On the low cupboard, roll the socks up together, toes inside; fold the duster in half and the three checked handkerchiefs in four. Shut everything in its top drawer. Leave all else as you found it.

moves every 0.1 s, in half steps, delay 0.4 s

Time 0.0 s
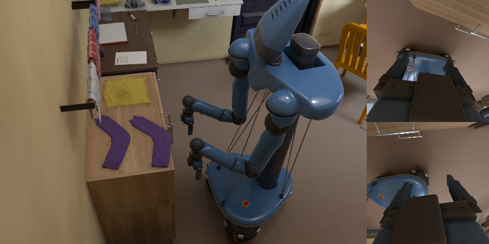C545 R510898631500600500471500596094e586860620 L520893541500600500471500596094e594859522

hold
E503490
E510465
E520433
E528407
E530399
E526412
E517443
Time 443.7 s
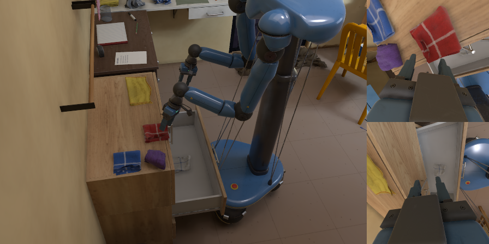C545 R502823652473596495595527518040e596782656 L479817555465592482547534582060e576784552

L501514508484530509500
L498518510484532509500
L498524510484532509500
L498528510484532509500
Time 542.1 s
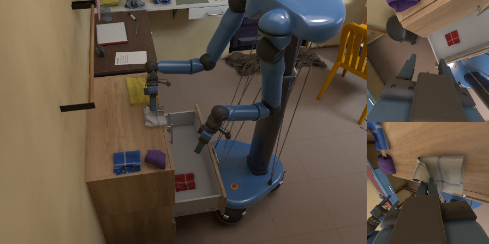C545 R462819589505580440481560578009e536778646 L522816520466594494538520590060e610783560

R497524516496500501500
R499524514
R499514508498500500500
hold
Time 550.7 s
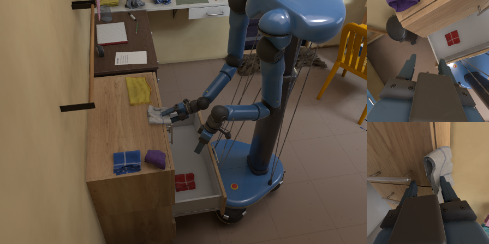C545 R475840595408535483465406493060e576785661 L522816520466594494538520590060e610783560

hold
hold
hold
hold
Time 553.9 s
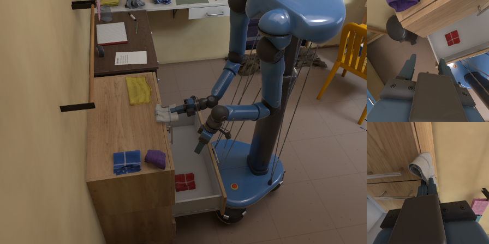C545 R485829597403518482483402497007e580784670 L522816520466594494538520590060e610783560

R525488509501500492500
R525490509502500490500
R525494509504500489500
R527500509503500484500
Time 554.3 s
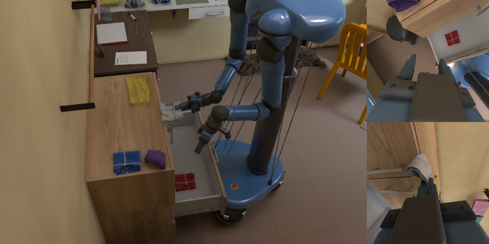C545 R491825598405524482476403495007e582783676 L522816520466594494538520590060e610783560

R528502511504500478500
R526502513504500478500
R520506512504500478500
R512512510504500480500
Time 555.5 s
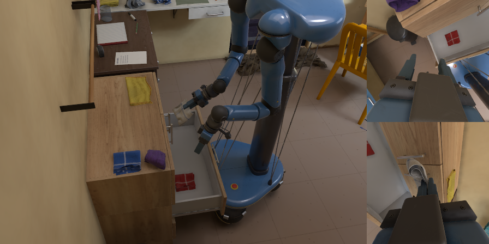C545 R504830605420558485443418489007e585780684 L522816520466594494538520590060e610783560

hold
hold
hold
hold
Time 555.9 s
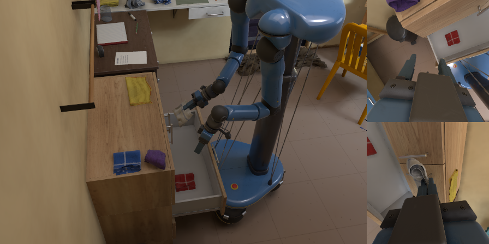C545 R504831605420558485443419489007e585780684 L522816520466594494538520590060e610783560

hold
hold
R500502500 L500502500
R500510500e500510498 L500510500e498510500
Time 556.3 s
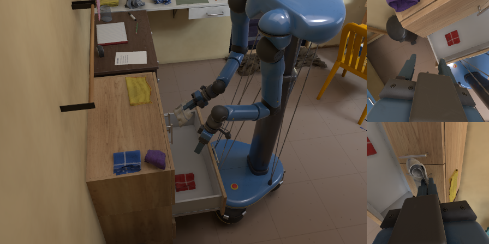C545 R504831605420558485443419489007e585780684 L522816520466594494538520590060e610783560

R500518500e500522500 L500518500e498522500
R500526500e500530500 L500526500e498530500
R500534500e500536500 L500534500e500536500
R500542500e500540498 L500544500e500540500
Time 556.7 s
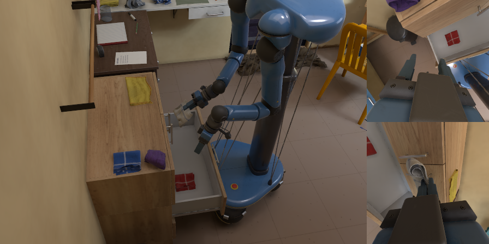C545 R504831605420558485443419489007e585780684 L522816520466594494538520590060e610783560

R500550500e498542498 L500550500e502540500
R500550500e498542498 L500550500e502540500
R500544500e500542498 L500544500e500540500
R500538500e500540500 L500538500e500540500
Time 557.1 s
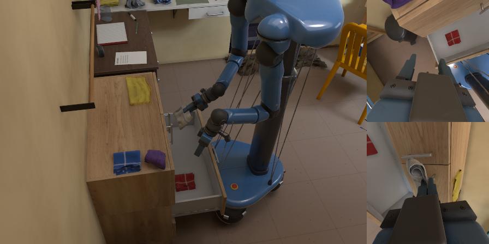C545 R504837605420558485443419489007e585786684 L522823520466594494538520590060e610789560

R500538500e500540500 L500538500e500540500
R502540500e500540500 L500540500e500540500
R502538500e500540500 L500538500e500540500
R500540500e500540500 L500540500e500540500
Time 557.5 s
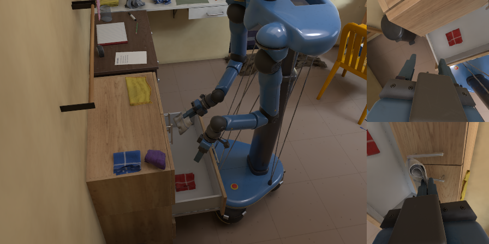C545 R504847605420558485443419489007e585795683 L522832520466594494538520590060e610798560

R500540500e500540498 L500538500e500540500
R500536500e500540500 L502536500e500540500
R500538500e500540500 L500540500e500540500
R500540502e500540500 L500540500e500540500
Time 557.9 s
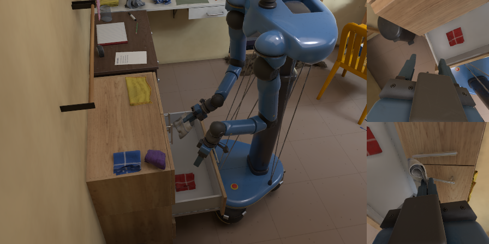C545 R504857605420558485443419489007e585804684 L522842520466594494538520590060e610807560

R500540500e500540498 L500540500e500540500
R500538500e500540500 L500538500e498540500
R500540500e500540500 L500540500e500540500
R500540500e500540498 L500540500e500540500
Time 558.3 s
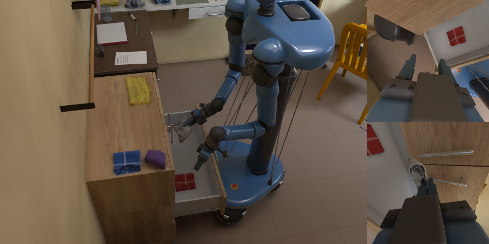C545 R504866605420558485443419489007e585813683 L522851520466594494538520590060e610816560

R500540500e500540498 L500540500e500540500
R500538500e500540500 L500538500e500540500
R500538500e500540500 L500536500e498540500
R500538500e500540500 L500538500e500540500
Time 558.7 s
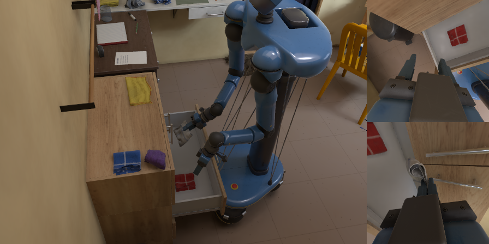C545 R504875605420558485443419489007e585822683 L522860519466594494538520590060e610825560

R500540500e500540500 L500540500e500540500
R500538500e500540500 L500540500e500540500
R500538500e500540500 L500538500e500540500
R502536500e500540500 L500536500e498540500
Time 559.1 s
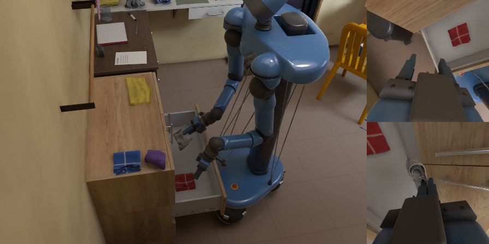C545 R504884605420558485443419489007e585831683 L522869520466594494538520590060e610834560

R502530500e500540502 L500530500e496542497
R500520500e500530500 L500520500e496532497
R500510500e500516500 L502510500e498516500
hold
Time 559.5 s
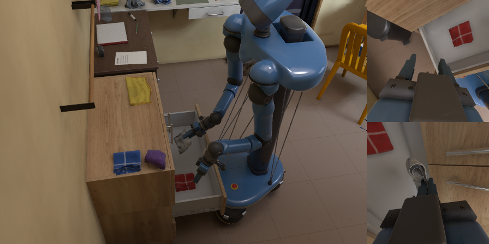C545 R504892605420558485443419489007e585840683 L522878520466594494538520590060e610843560

hold
hold
hold
hold
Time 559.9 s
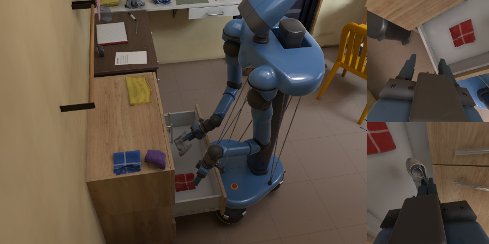C545 R504897605420558485443419489007e585846684 L522882519466594494538520590060e609849560

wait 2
R490524498501500496500
R482546497501500492500
R478552498501502492500
R478550496501502492500
R476546496501500492500
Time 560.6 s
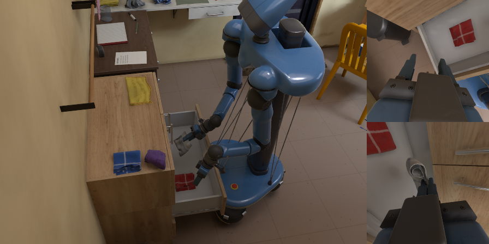C545 R504897605420558485443419489007e585846684 L522883520466594494538520590060e610849560

R474540495501500492500
R472536495501500494500
R469532494501500496500
R463530493501500496500
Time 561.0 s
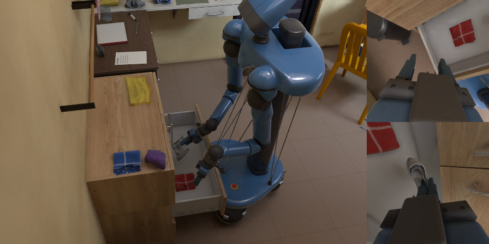C545 R499908604424563487438422489007e585848677 L522883520466594494538520590060e610849560

R461528493
R463526493500500498500
R465524494500500498500
R470524495500500498500
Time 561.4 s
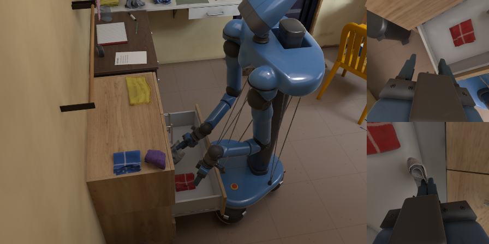C545 R493916603426566487435425488007e582850670 L522883520466594494538520590060e610849560

R480524498501500496500
R488526498501500494500
R494526499501500494500
R498526500501500494500
